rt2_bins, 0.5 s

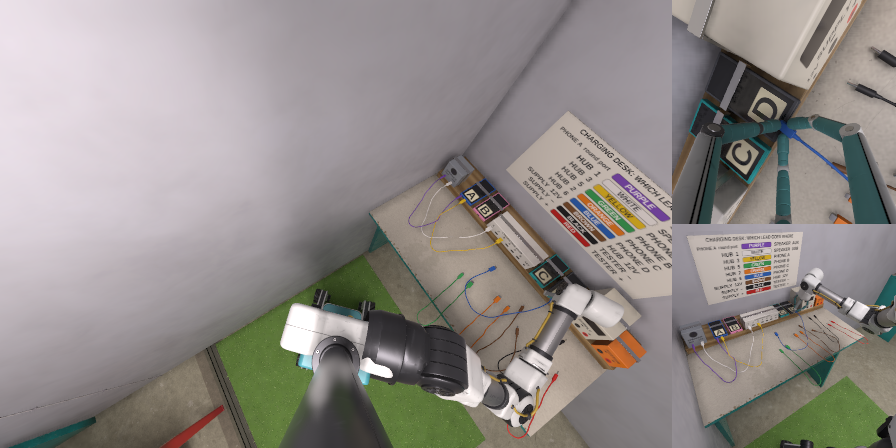R 335 -781 69, 26 -26 -93, -65 66 -37, 11, tips 0 -11 198, 11 5 199, -11 5 199. Base. Camera 28 0 1142, 35 9 -93, 24 -97 -1

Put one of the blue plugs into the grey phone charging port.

0 125 132 125 125 127 128 217 128 122 129 136 132 130 121 132 130 128 128 128
